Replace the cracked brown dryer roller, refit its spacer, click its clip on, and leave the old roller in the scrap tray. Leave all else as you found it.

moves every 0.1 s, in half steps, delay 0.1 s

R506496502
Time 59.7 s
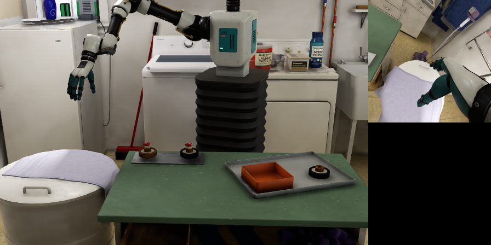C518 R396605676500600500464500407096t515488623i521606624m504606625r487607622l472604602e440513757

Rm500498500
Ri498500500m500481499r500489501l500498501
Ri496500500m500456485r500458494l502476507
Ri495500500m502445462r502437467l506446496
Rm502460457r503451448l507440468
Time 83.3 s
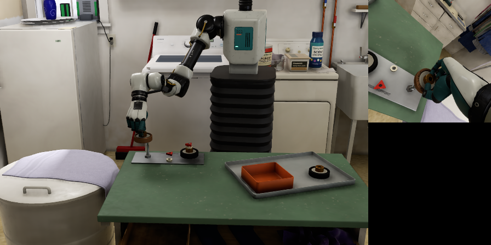C518 R456641641500600501499501400013t518527606i517566608m506545563r490543556l478542551e491609734

hold
hold
hold
B500500503
R502496501t499505498 B500501511
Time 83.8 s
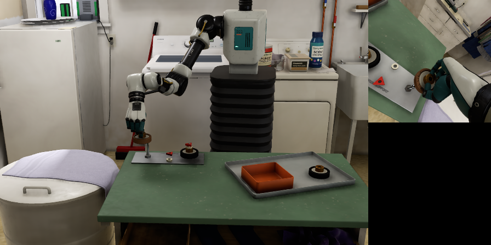C518 R456641641500600501504501400013t518527606i517566608m506545563r490543556l478542551e490608733

B501502523
B502503536
B502505547
B503506557
B503506564
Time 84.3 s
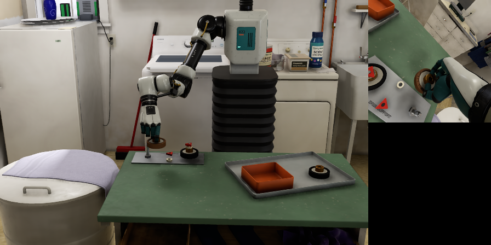C518 R474641626500600501516501401013t517527607i517566608m506545563r490543556l478542551e496608724

B503506571
B503507575
B504507578
B504507576
B503507576
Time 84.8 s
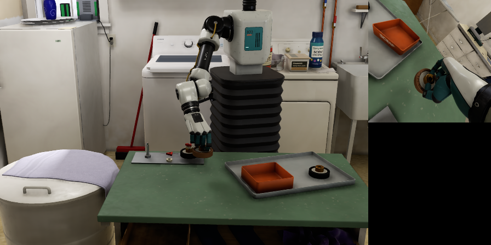C518 R520641602500600501542501409013t517527607i517566608m506545563r490543556l478542551e513608702

B503506570
R500494504498500499500 B503506564
B502505555
B502504546
B502503536
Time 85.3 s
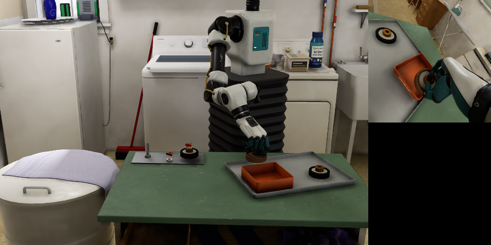C518 R567641591500600500564500423013t517527607i517566608m506545563r490543556l478542551e538608686

B501502523
B500501511
hold
R500494504
hold
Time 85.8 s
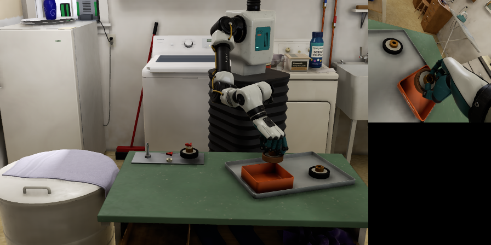C518 R575641591500600500567500426013t517527607i517566608m506545563r490543556l478542551e542608684

Rt498505498
hold
hold
hold
R491504496
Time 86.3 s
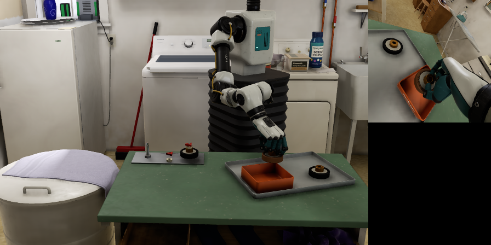C518 R575641591500600500567500426013t516527607i517566608m506545563r490543556l478542551e542608684

R481516490
R475542483
R475562483
R484572491
R492566499
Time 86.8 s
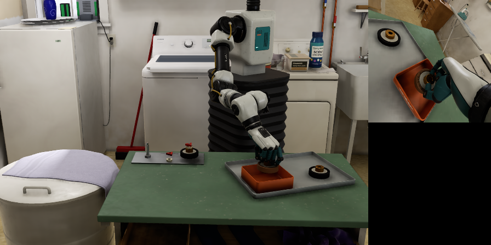C518 R570651587500600501567500426013t516527607i517566608m506545563r490543556l478542551e541606682

R501548503
R501528503t500504498i502492496
R501510503t500501500i501497499
Rt500499500i500501500
Rt499496501i499503500
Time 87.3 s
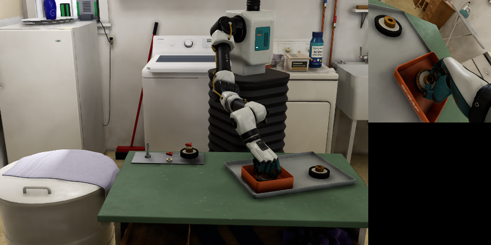C518 R570660587500600500567500426013t516527607i518566609m506545563r490543556l478542551e543607682

Rt499495500i499505500
Rt500494500i499507499m500499505r500498504l500498504
Rt500498499i499504499m500498507r500499504l500499503
Rt501500499m500498507r500498507l501498505
Rm500500506l500500503
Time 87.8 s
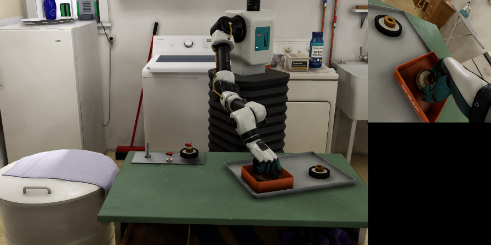C518 R570661587500600500567500426021t516521607i516573608m506542569r490541561l478540555e543607682

Rm500501504r500500503l500500503
Rm500501503r500500502l500500502
Rr500500502
Rl500500501
Rr500500501l500500501
R501488503t500499500i500501500r500500501
R501476503
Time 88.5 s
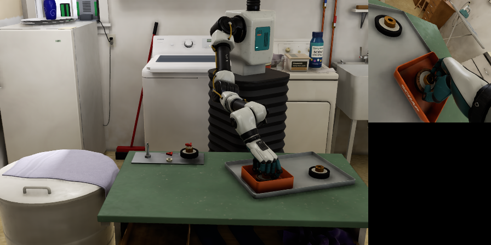C518 R570661587500600500567500426021t517522606i516573608m506543574r490540565l478540558e543607682

R512460507l501499501
R533444514
R563442520
R589452527
R604470531
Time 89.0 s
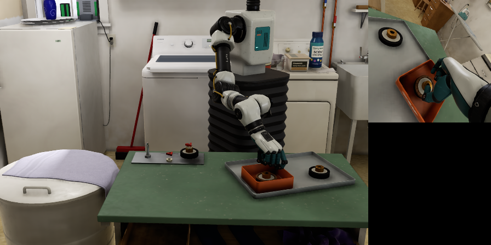C518 R578650589500600500567500426023t517521606i516574608m506543574r490540566l479539560e547608684

R611480534
R611488534
R610494534
R608502533
R606508532
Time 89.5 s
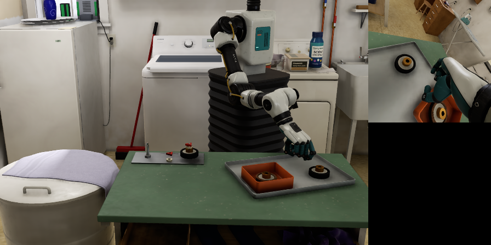C518 R605648597500600500567500426023t517521606i516574608m506543574r490540566l479539560e567609689

R589514527
R563518520
R532518511
R512508507
hold
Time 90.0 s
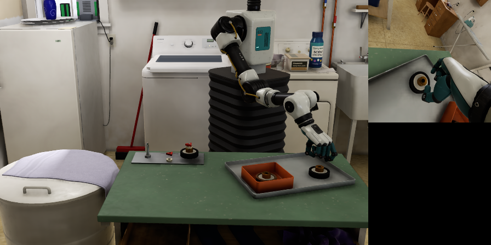C518 R621652601500600500567500426023t517521606i516574608m506543574r490540566l479539560e576608692

hold
R501508503
R504522502
R504536502
R501540503t501505500i501495500
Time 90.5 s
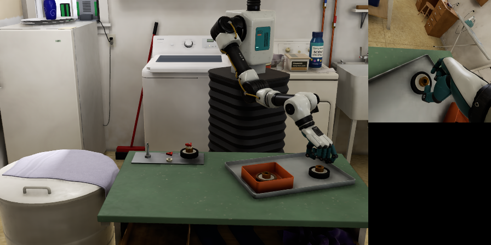C518 R622654602500600500567500426023t517521606i516574608m506543574r490540566l479539560e576608692

R501534503
R501522503t500504500i500495500
R501508503t500502500i500495500
Rt499497500i500495500
Ri501495500
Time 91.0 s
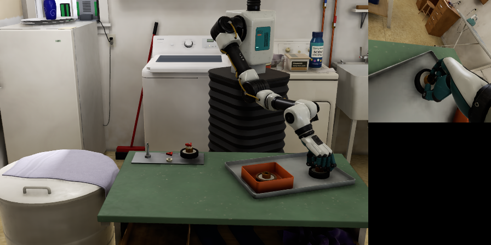C518 R622662602500600500567500426015t517525606i517567608m506543574r490540566l479539560e576608692

Rt500499500i500499499
Rt500504499i500498498m500500499r500500499l500500499
Rt501506499i501496498m500500497r500500497l500500497
Rt501506499i501495498l501500497
Rt501506498i501494498m500500497r500500497
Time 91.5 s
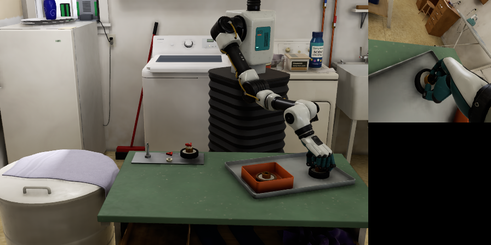C518 R622662602500600500567500426013t517526606i518565607m506543571r490540564l479539557e576608692

Ri501493498m500500497r500500497l501501497
R501486503t500507498i501492497m500500497
R501470503i501491497m500500497r500500497l500500498
R489446500497504501500t500507497m500500497r500500497l500500498
R470422500499512502500m500500497l500500498
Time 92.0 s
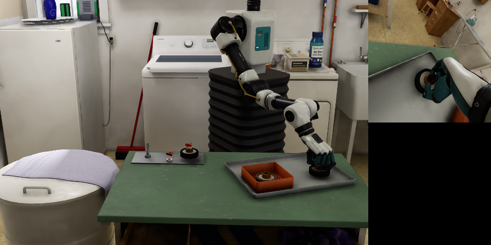C518 R622657601500600500567500426013t517526607i517565608m506544567r490540560l479540554e576608693

R442414497500522500500m500500497r500501497l500501498
R421422497500530500500
R406440495500536500500
R402452495500538500500m500501499r499501499l500501499
R398462494502540501500
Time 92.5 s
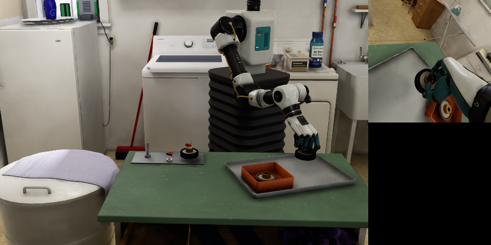C518 R605642600500600499549499413013t517527607i517565608m506544564r491541557l479541552e569612694

R400472495502538501500
R400482495500538500500m500501499r500502499
R404492496500536500500
R423500498500530500500
R449510498499520502500
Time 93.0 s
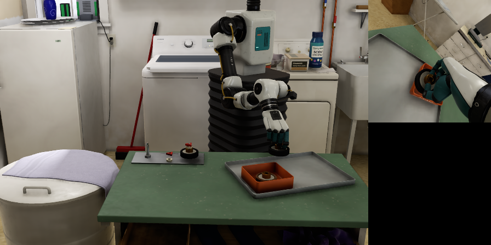C518 R579638598501600500517500401013t517527607i517565608m506545562r490543556l478541551e552616695

R476512501499510502500
hold
R499498502
hold
R499494502500500500500
R501494503
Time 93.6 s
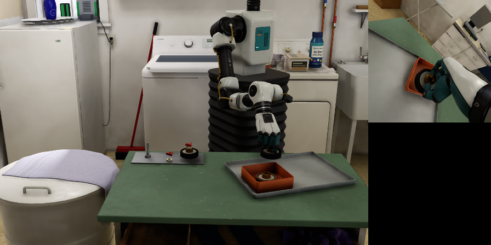C518 R575640598500600500512500401013t517527607i517565608m506545562r490543556l478541551e550617695

R501494503 B500499494
B499499483
B498498470
B498497459
B497496449
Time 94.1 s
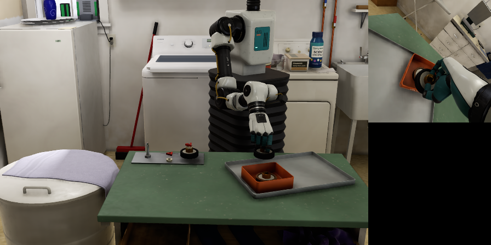C518 R567640599500600500507500400013t517527607i517565608m506545562r490543556l478541551e546617697

B496495440
B496494433
B496494427
B496494423
B496494423
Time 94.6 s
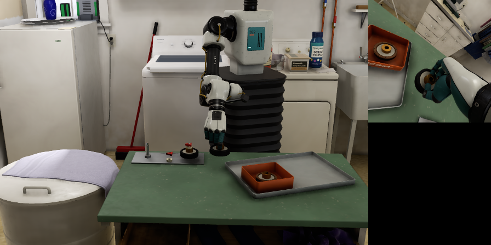C518 R520640610500600500481500402013t517527607i517565608m506545562r490543556l478541551e524617712

B496494424
B496494427
B496495432
B496495439
B497496447
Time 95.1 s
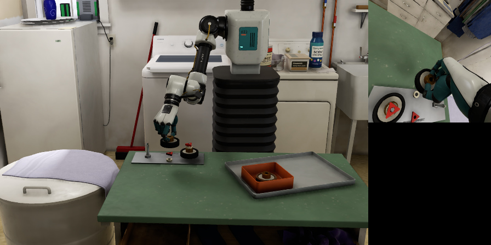C518 R481640631500600500458500409013t517527607i517565608m506545562r490543556l478541551e511617726

B498496458
B498497468
B499499481
hold
hold
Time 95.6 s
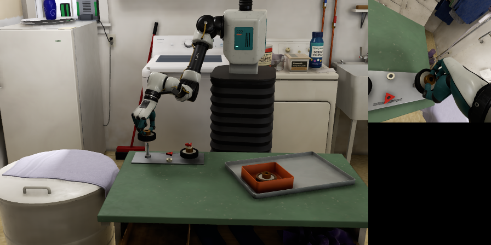C518 R460640648500600500445500417013t517527607i517565608m506545562r490543556l478541551e504617738

hold
hold
hold
hold
hold
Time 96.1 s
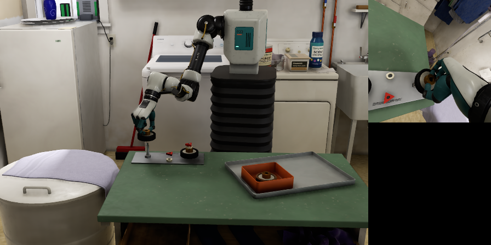C518 R460640647500600500445500417013t517527607i517565608m506545562r490543556l478541551e504617738

R504498502
R506510502
R506522502500502500500
R506522502500508500500
R504514502500514500500
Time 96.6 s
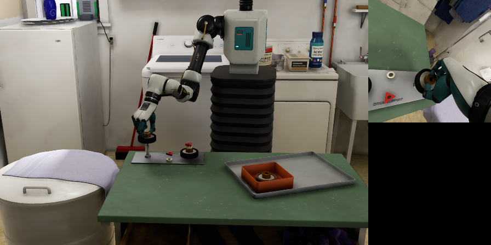C518 R461644648500600500444500417013t517527607i517565608m506545562r490543556l478541551e505617738

R504512502500518500500
R504514502500516500500
R504512502500498500500
R502508501500476500500
R499502502499462502500
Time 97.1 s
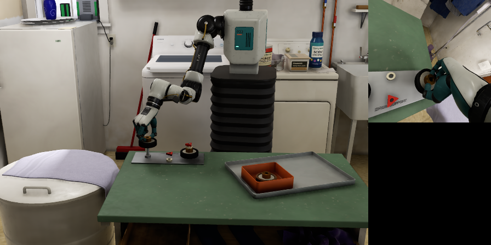C518 R461648647500600500439500421013t517527607i517565608m506545562r490543556l478541551e508618738

R501502503500464500500
R501502503500490500500t499507496
R504498502500516500500
R504498502500522500500
hold
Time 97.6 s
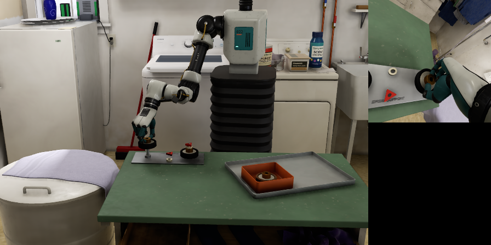C518 R461649648500600500447500415013t517527607i517565608m506545562r490543556l478541551e505618740

hold
hold
R501506503
R504520502
R504534502
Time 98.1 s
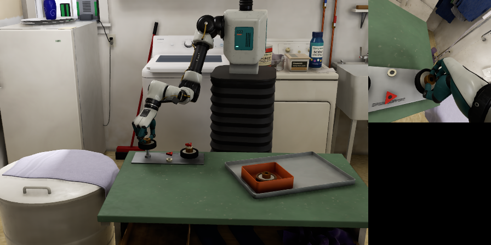C518 R461650648500600500445500417013t517527607i517565608m506545562r490543556l478541551e506618739

R504538502
R501530503
R501520503t500505498i502493497
Rt500502499i501498499
R504500502t500499500i500501500
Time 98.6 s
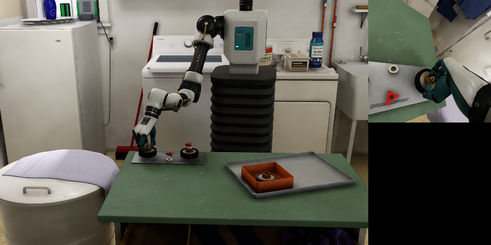C518 R461658648500600500445500417013t517527607i518565608m506545562r490543556l478541551e507619740

Rt500496501i499503500
Rt500494500i499505499
Rt500493499i499507499m500499505r500498504l500500503
Rt500498499i499505500m500498509l500499503
Ri500502500m500499511r500498507l501498506
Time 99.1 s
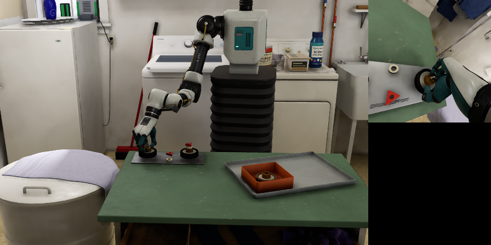C518 R461658648500600500445500417024t517520607i517573608m506544567r490542559l478541553e507619740

Rm500500508r500499504l500499503
Rm500501507r500500504l500500503
Rm500501506r500500502l500500502
Rr500500502
Rr500500502l500500501
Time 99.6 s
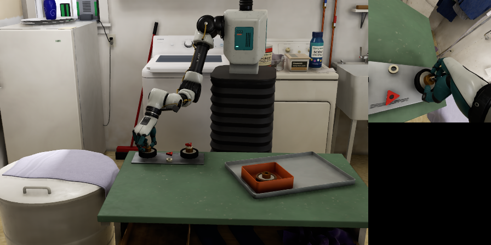C518 R461658648500600500445500417023t517521607i517573608m506544578r490541564l478540558e507619740

Rm499500502l500500501
hold
R502494501t500502500i500499500m500499498l501499501
R502484501t500503499i500497499m500499495
R504470502t500506498i500494498r500500497l501500498
R512448497t501508498i501492497m500499497
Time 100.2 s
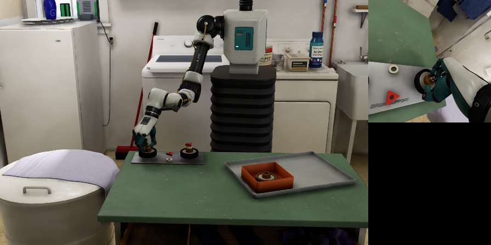C518 R461656647500600500445500417017t517524606i517570607m506544575r490541565l479539559e507619740

R525436491m501500497r500500497l501500497
R556452476t500497502i499503502m500501500r500500502l500500502
R583484464r500500502l500500502
R593516459i499504502m500500501l500500502
R585534462t500498500r500500501l500500501
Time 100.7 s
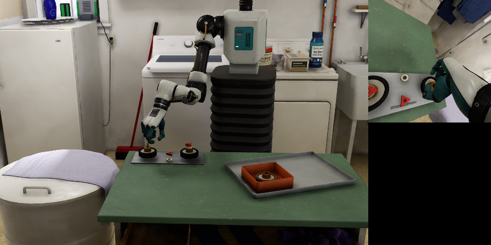C518 R475650641500600500445500417017t517525607i517570608m506544574r490541565l479539559e517618734

R557538474
R531534487
R512520498
hold
hold
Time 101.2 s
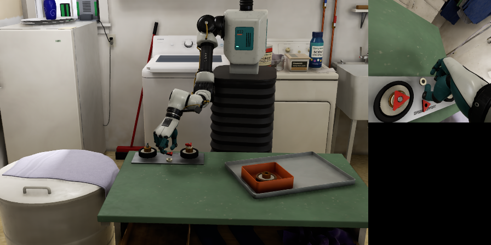C518 R482657637500600500445500417017t517524606i517570608m506544574r490541566l479539559e524618732

hold
R504508500
R504520500
R504534502
R502540501t501505500i501495500
R502532501
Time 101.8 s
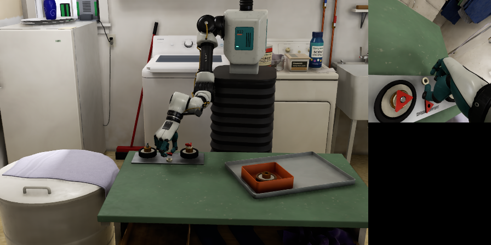C518 R483662637500600500445500417017t517524606i517570608m506544574r490541566l479539559e524618732

R502520501i501495500
Rt500502500i500495500
Ri500495500
Rt499498499i500499499
Rt500501498i501498498m500500499r500500499l500500499
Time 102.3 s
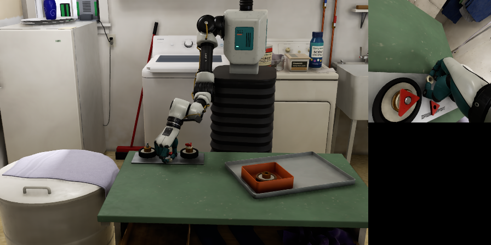C518 R483666637500600500445500417009t518528607i518563608m506543574r490541566l479539559e524618733

Rt500504498i501496497m500500497r500500497l500500497
Rl501500497
Rt501505499i501494498m500500497r500500497
R502488501t500506498i501492497m500500497r500500497l501501498
R502472501t500506498m500500497l500500498
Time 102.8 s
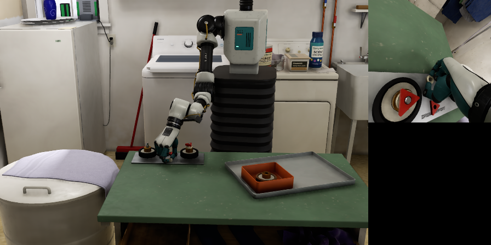C518 R483666637500600500445500417008t518530606i518563607m506543571r490541563l479539556e524618733

R494448504t500507497i501491496m500500497r500500497l500500498
R480426511m500500497l500500498
R458418521m500500497r500501497l500501498
R435424531m500500497l500501498
R423444539
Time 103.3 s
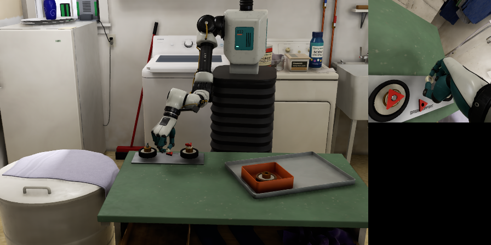C518 R479654639500600500445500417008t518530606i518563608m506544566r490541559l479540553e521618733

R418464539500498500500m500501498r499501498l500501499
R434484533
R456500522
R479508513
hold
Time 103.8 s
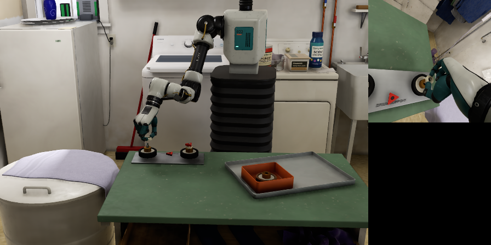C518 R461647647500600500445500416009t518530606i518563608m506545563r490542556l478541551e506618738

hold
hold
R503506503500508500500
R505516504500516500500
R505522504500520500500
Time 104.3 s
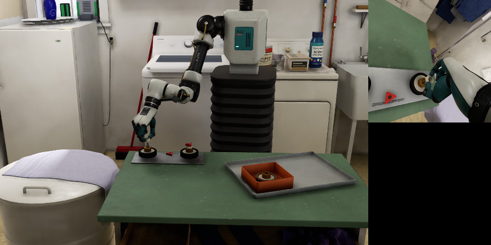C518 R461649648500600500443500418009t518530606i518563608m506545563r490542556l478541551e507618739

R504518502499516502500
R502512501499498502500
R502508501500476500500
R499502502500462500500
R501502503500464500500
